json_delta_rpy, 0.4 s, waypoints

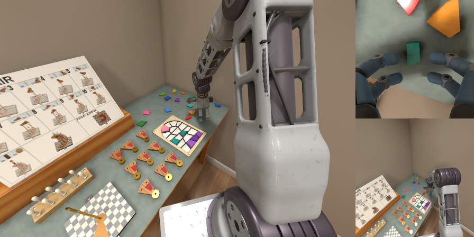R 812 -97 817, -5 -17 -98, 96 -26 -1, 42, tips 19 -29 130, 18 29 131, -18 29 130, -18 -29 130. Base. Head -12 44. Camera 313 173 1322, 70 -15 -70, -21 -98 0

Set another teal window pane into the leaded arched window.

{"arm": {"position": {"x": -0.9, "y": 1.8, "z": -7.4}, "rotation": {"roll": -0.1, "pitch": -0.5, "yaw": 0.6}, "grip": 0.19, "thumb": {"thumb_x": 0.0, "thumb_y": 10.7, "thumb_z": 0.0}, "index": {"index_x": 0.0, "index_y": -10.4, "index_z": 0.0}, "middle": {"middle_x": 0.0, "middle_y": -10.3, "middle_z": 0.0}, "ring": {"ring_x": 0.0, "ring_y": 10.3, "ring_z": 0.0}}, "base": {"forward": -0.1, "left": 0.0, "turn_left": 0.0}, "head": {"pan": 0.1, "tilt": 0.0}}
